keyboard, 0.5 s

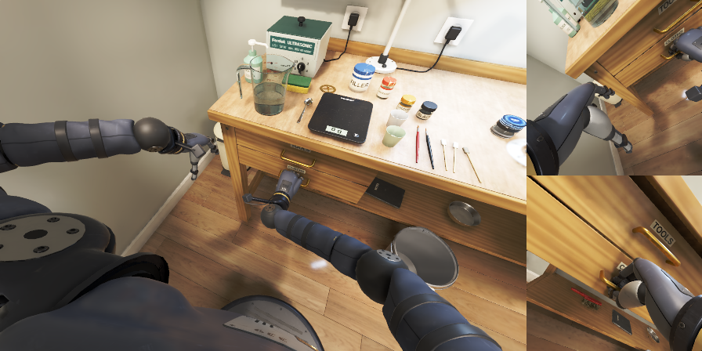R 97 651 480, 26 76 59, 31 -65 70, 0, tips 15 45 122, 22 56 127, 4 47 123, -12 50 120, -28 57 109. L -186 500 435, 0 100 0, -41 0 -91, 96, tips 16 12 123, 24 -106 124, 6 -106 125, -10 -41 66, -21 -39 60. Camera 672, 0 79 61, 100 0 0

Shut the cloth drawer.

R> z27 thumb 1 -17 2 index -1 10 -3 middle 0 17 1 ring 0 18 2 little 1 14 0
